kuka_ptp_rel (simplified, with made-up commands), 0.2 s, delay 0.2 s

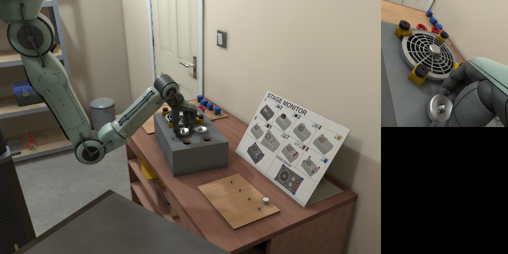R joints 14 9 120 21 -98 -29, 564 -29 139, 0 -1 -100, 91 40 0, 47, tips 20 21 149, 31 88 150, 8 87 150, -14 51 68. Torso joints 714. Base. Camera -69 -1046 747, 49 75 -45, 83 -56 -2

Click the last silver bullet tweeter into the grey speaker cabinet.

PTP_REL {A1 -0.03, A2 0.15, A3 0.04, A4 -0.01, A5 -0.18, A6 0.09}
GRIP(51.2)
SET_thumb({thumb_x 0.3, thumb_y -2.0, thumb_z 0.1})
SET_index({index_x 0.1, index_y 1.5, index_z 0.2})
SET_middle({middle_x 0.0, middle_y 1.3, middle_z 0.2})
